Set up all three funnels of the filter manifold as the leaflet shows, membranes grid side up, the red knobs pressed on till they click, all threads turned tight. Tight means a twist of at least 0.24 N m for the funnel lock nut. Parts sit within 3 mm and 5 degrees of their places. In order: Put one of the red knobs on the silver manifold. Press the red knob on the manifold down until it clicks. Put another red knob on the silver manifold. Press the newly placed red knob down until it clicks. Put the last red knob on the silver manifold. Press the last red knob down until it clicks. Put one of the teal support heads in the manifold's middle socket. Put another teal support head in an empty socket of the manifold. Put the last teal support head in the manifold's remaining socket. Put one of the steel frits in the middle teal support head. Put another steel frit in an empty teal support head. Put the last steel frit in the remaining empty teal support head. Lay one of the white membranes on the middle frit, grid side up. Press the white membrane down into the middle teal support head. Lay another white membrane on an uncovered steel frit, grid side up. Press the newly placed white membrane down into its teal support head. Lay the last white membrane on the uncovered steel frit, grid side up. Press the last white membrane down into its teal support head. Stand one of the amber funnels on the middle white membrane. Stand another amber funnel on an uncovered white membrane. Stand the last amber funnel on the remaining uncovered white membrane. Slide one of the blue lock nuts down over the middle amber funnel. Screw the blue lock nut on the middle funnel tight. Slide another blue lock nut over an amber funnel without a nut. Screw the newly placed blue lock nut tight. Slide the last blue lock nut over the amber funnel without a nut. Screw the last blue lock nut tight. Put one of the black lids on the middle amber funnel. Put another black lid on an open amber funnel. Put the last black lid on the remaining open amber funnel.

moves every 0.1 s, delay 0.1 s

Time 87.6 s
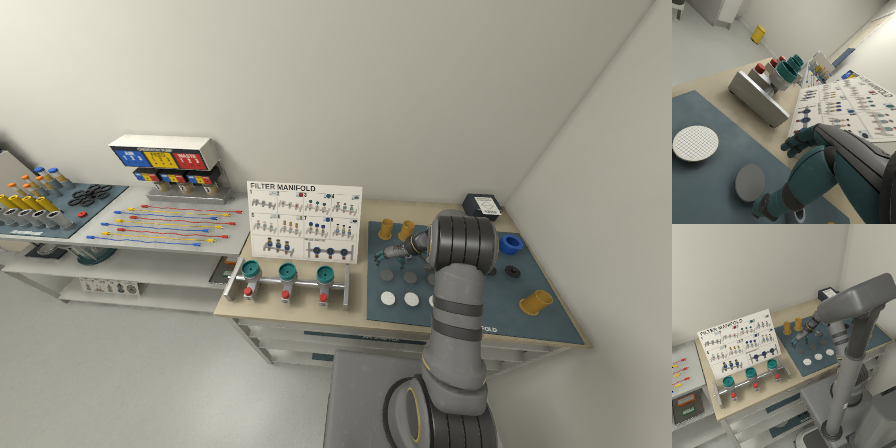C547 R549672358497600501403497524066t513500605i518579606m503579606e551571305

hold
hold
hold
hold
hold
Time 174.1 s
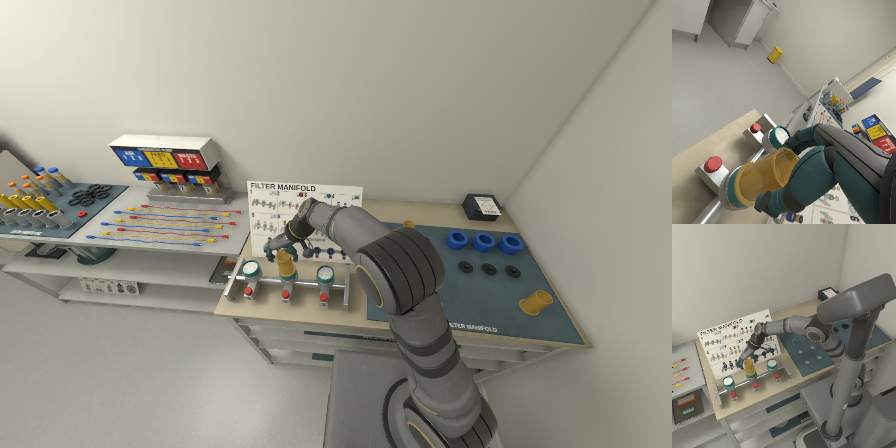C547 R462641347500600501400500505057t513504604i518574605m503574605e522560286

R522463510500508500500
R541471520499514500500
R556485528499520500500
R563497531499523501500
R565505532500525500500
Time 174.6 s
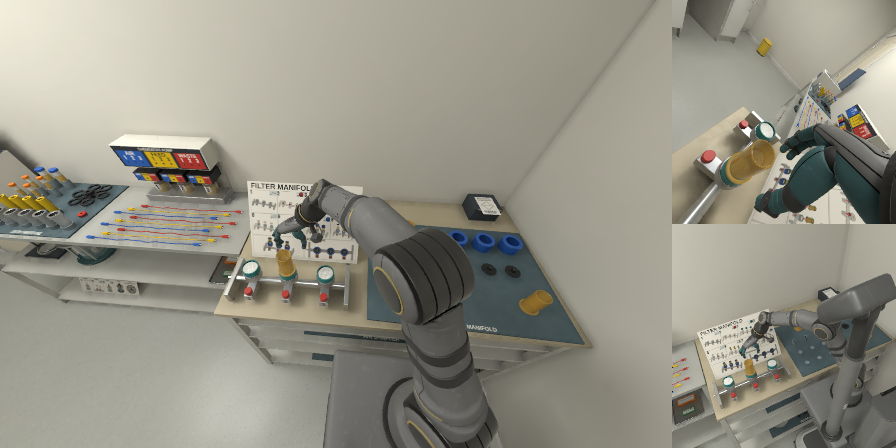C547 R474630354500600500402500521057t513504604i518575605m503574605e528556283

R566509532500525500500
R566509532500525500500e509500504
R566510532500524500500
R565510533500524500500
R565510532500524499500
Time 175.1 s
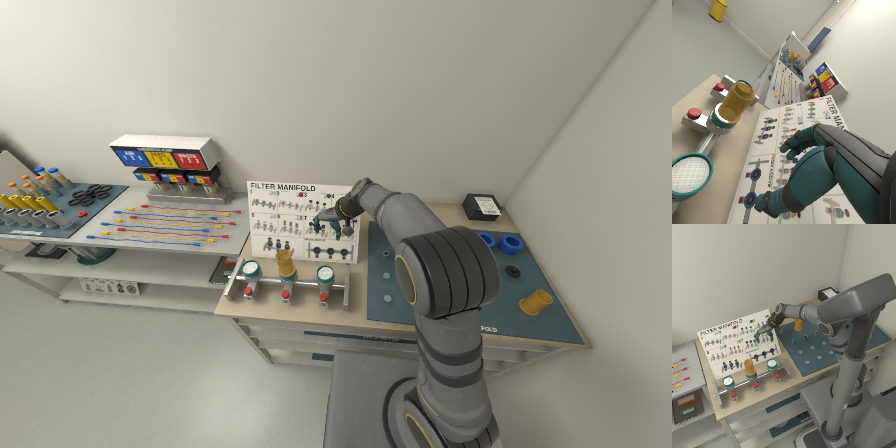C547 R503634368500600500417500556057t513504604i518575605m503574605e533556284

R565510532500525500500
R566510532500525500500
R566510532500525500500
R566510533500524499500
R565510532500524499500
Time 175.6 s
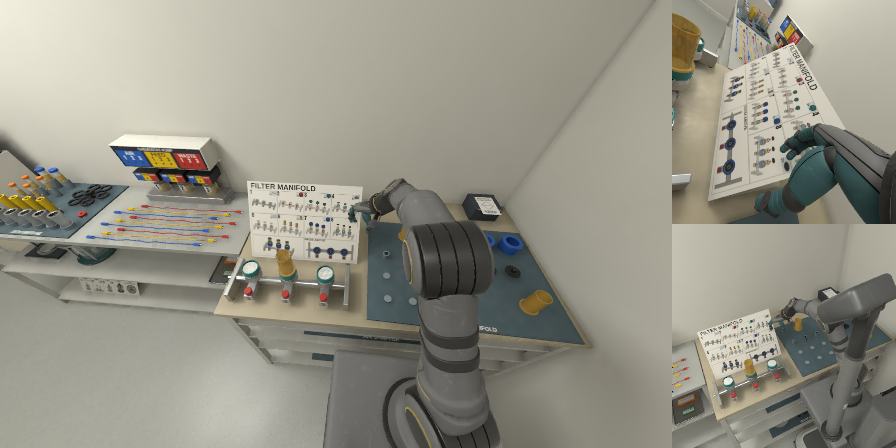C547 R530638381500600500442500581057t513504604i518575605m503574605e536559291

R565510532500524500500e506518524
R565510532500525500500
R565511532501525500500
R564513532501524500500
R563517531501524500500
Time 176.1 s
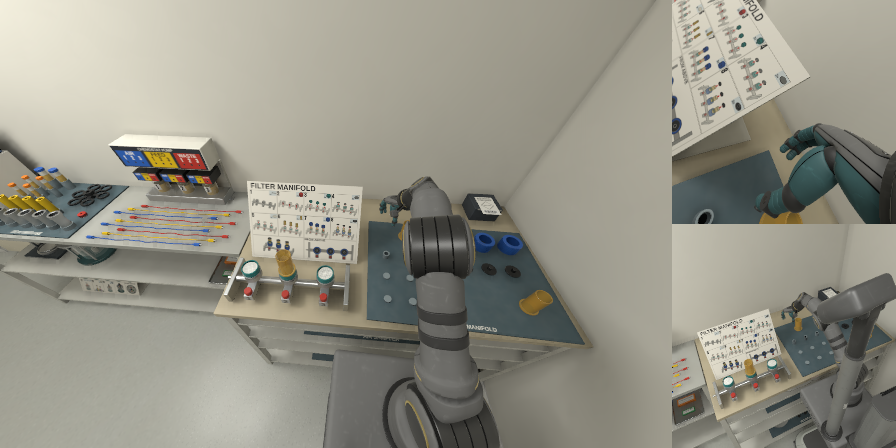C547 R556643395499600500473500596057t513504604i518575605m503574605e540568302

R559525529500522500500
R552533526500520500500
R537537518500514499500
R521534510
R508523504
